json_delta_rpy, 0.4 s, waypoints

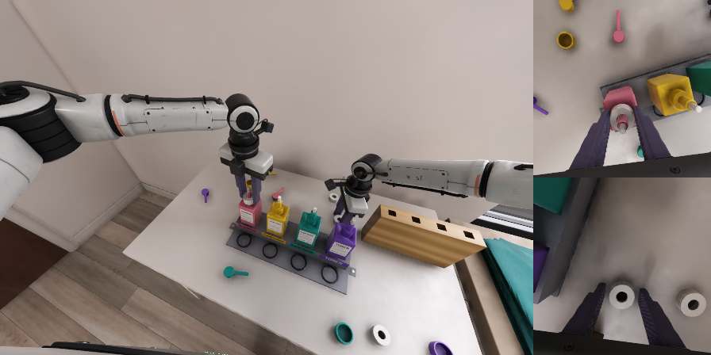R 528 -223 15, 0 0 -100, 100 -2 0, 53. L 486 91 169, 0 0 -100, -43 -91 0, 37. Base. Camera 151 8 587, 71 7 -71, 10 -100 0

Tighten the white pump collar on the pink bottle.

{"right": {"position": {"x": 0.2, "y": -0.1, "z": 0.2}, "grip": 0.26}, "left": {"position": {"x": -0.1, "y": 0.1, "z": -1.0}, "rotation": {"roll": 0.0, "pitch": 0.0, "yaw": -0.8}, "grip": 0.42}, "base": {"forward": -0.1, "left": 0.0, "turn_left": 0.0}}
